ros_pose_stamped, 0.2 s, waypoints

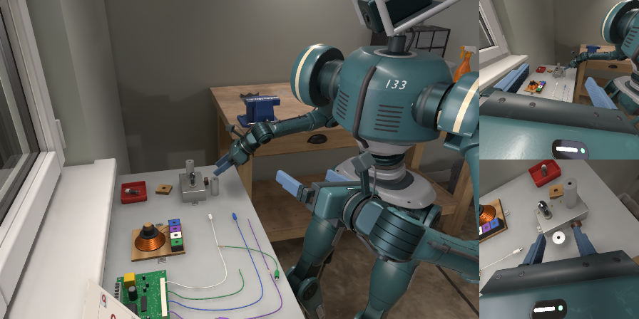R 228 -476 109, 53 -51 -67, -69 -72 0, 54. L 445 80 402, -25 -97 -8, -94 26 -23, 110. Base. Camera 942 442 757, -59 -66 -47, -75 66 0
right_pose: {position: {x: 0.2275, y: -0.4757, z: 0.1088}, orientation: {x: 0.848, y: -0.343, z: 0.374, w: 0.150}}
right_gripper: {position: 0.0545}
left_pose: {position: {x: 0.4453, y: 0.0802, z: 0.4024}, orientation: {x: 0.380, y: -0.628, z: 0.475, w: 0.486}}
left_gripper: {position: 0.1100}
base: {forward: 0.0000, left: 0.0000, turn_left: 0.000}

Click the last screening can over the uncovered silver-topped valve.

right_pose: {position: {x: 0.2236, y: -0.4655, z: 0.0938}, orientation: {x: 0.853, y: -0.332, z: 0.376, w: 0.144}}
left_pose: {position: {x: 0.4454, y: 0.0799, z: 0.4022}, orientation: {x: 0.380, y: -0.628, z: 0.474, w: 0.486}}
base: {forward: 0.0001, left: -0.0001, turn_left: 0.000}
